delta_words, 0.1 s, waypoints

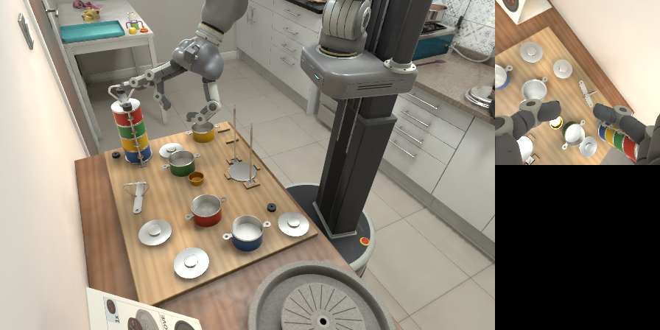R -160 382 641, -43 84 -34, -89 -33 30, 42, tips 0 -34 158, 30 123 158, 0 31 160, -30 123 158. Base. Camera 701, 1 64 77, 100 -1 0

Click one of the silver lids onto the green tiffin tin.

R right 1 up 1 away 1 open 1t500499500i500502498m500500500r500502498 B533501519
